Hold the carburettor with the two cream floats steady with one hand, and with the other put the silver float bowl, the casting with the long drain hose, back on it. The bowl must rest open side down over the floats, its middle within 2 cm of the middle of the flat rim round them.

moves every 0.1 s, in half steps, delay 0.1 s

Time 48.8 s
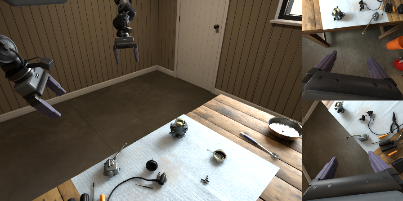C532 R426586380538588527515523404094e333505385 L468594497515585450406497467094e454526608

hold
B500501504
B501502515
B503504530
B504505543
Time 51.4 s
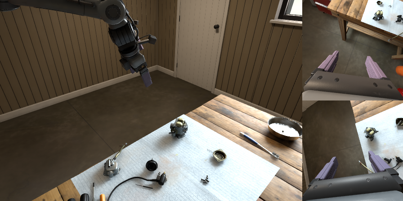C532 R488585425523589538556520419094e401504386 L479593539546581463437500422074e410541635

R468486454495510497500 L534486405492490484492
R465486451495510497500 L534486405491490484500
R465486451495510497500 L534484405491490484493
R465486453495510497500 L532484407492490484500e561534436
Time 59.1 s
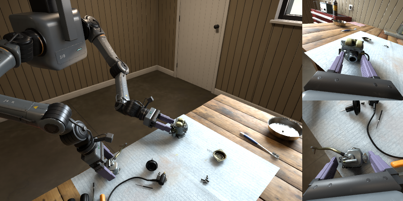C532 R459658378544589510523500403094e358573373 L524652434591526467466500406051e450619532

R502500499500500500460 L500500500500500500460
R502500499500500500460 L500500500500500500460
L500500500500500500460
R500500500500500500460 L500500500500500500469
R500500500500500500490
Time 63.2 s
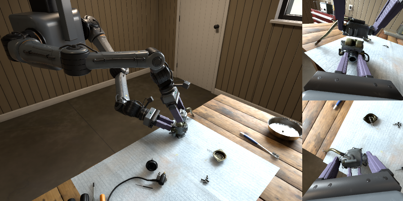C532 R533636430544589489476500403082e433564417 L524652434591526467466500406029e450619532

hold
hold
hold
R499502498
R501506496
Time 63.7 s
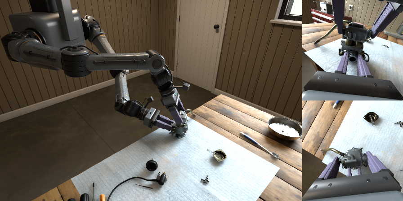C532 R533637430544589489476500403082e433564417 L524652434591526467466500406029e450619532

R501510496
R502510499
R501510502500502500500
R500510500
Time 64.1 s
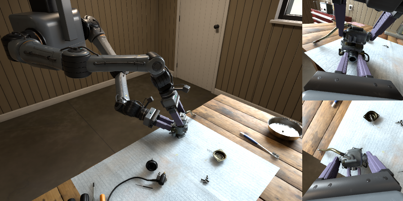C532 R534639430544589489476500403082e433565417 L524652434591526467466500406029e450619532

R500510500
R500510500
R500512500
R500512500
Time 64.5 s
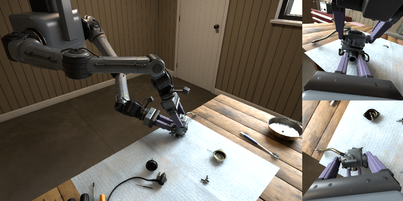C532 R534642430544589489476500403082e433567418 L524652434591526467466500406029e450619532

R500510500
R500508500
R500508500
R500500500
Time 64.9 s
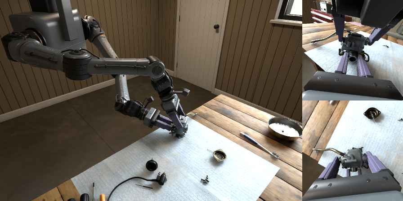C532 R534643430544589489476500403082e433567418 L524652434591526467466500406029e450619532

hold
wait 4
R500500500500500500512
hold
hold
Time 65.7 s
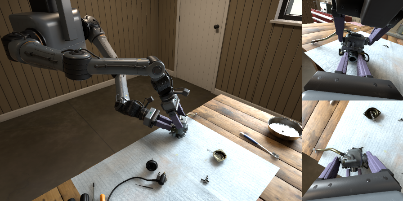C532 R534643430544589489476500403085e433567418 L524652434591526467466500406029e450619532

hold
hold
hold
R497498499 L500500500500500500531
R494488500
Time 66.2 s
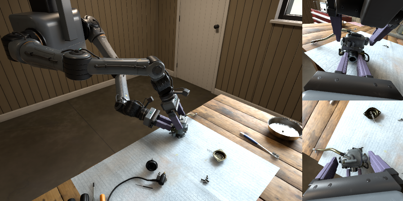C532 R533642430544589489476500403094e433567417 L524652434591526467466500406029e450619532

R490474501
R484464503
R480458503
R478452497
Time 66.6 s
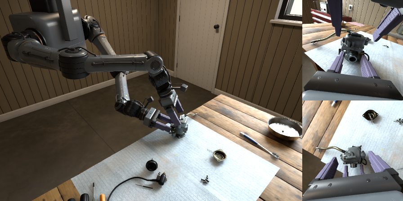C532 R530635430544589489476500403094e431563413 L524652434591526467466500406060e450619532

R477448493 L496498501
R473450488 L479494507
R473452484 L461490515
R476460485 L446486522
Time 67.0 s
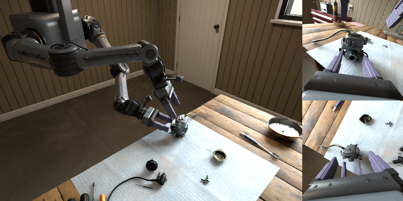C532 R524623427544589489476500403094e427558407 L518650436591526467465500406060e450620534

R481466487 L442484521
R486476490 L451486518
R490482495 L466490511
R495492497 L484496508
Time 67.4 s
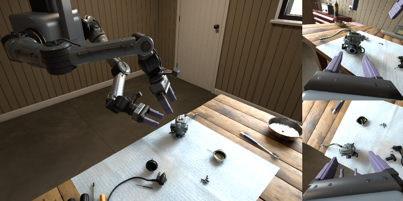C532 R521618425544589489476500403094e424555403 L509648439591526467465500406060e451622538

R499498498
hold
L501498497
hold
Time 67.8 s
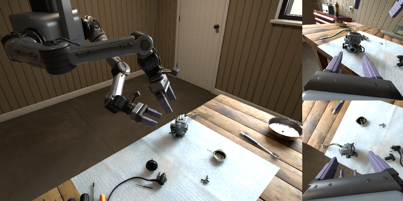C532 R521618425544589489476500403094e424555403 L508647440591526467466500406060e451622538

hold
hold
L500498500
hold
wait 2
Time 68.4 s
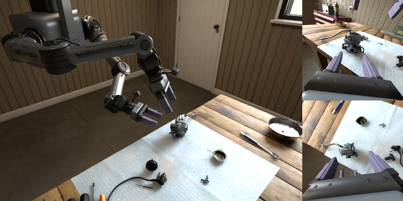C532 R521618425544589489476500403094e424555403 L508647439591526467466500406060e451622538

hold
hold
hold
hold
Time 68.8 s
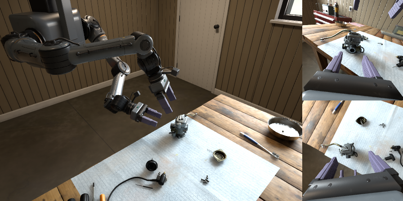C532 R521618425544589489476500403094e424555403 L508647439591526467466500406060e451622538

hold
hold
hold
hold
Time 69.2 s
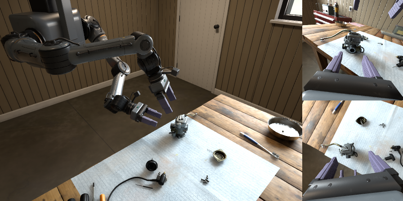C532 R521618425544589489476500403094e424555403 L508647439591526467466500406060e451622538

done
